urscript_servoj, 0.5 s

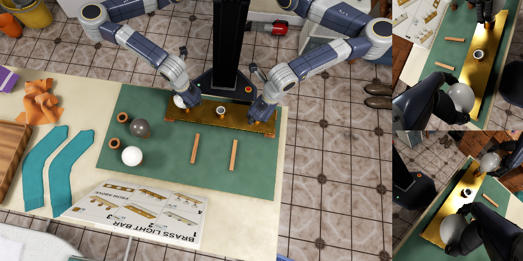R joints 41 95 -94 102 99 -76 -26, 408 -141 1001, -5 -44 -90, 6 89 -44, 74, tips 16 1 125, 24 89 125, 6 89 125, -11 43 56, -22 42 51. L joints 46 93 -92 103 89 -76 18, 424 158 999, -34 27 -90, -70 57 43, 74, tips 16 -3 125, 24 -92 125, 6 -92 126, -10 -40 58, -22 -41 53. Torso joints 615. Base. Camera 840 16 1895, -32 -10 -94, -13 99 -6
servoj([0.7203, 1.6573, -1.6344, 1.7782, 1.7352, -1.3285, -0.4584]) # right
rq_move(59) # right
set_thumb([0.016, 0.001, 0.125]) # right
set_index([0.024, 0.089, 0.125]) # right
set_middle([0.006, 0.089, 0.125]) # right
set_ring([-0.011, 0.043, 0.056]) # right
set_little([-0.022, 0.042, 0.051]) # right
servoj([0.8072, 1.6245, -1.6109, 1.7979, 1.5563, -1.3234, 0.3132]) # left
rq_move(60) # left
set_thumb([0.016, -0.003, 0.125]) # left
set_index([0.024, -0.092, 0.125]) # left
set_middle([0.006, -0.092, 0.126]) # left
set_ring([-0.010, -0.040, 0.058]) # left
set_little([-0.022, -0.041, 0.053]) # left
set_torso([0.615])
set_base([0.000, 0.000, 0.0000])

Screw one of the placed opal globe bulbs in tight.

servoj([0.7799, 1.7553, -1.7078, 1.8597, 1.5896, -1.2445, 0.7531]) # right
rq_move(99) # right
set_thumb([0.018, 0.026, 0.124]) # right
set_index([0.022, 0.076, 0.125]) # right
set_middle([0.006, 0.079, 0.124]) # right
servoj([0.7479, 1.5632, -1.5629, 1.7203, 1.7288, -1.4422, -0.8826]) # left
rq_move(99) # left
set_thumb([0.014, -0.027, 0.124]) # left
set_index([0.023, -0.080, 0.126]) # left
set_middle([0.006, -0.080, 0.125]) # left
set_ring([-0.010, -0.043, 0.056]) # left
set_little([-0.021, -0.042, 0.051]) # left
set_base([0.000, 0.000, 0.0001])
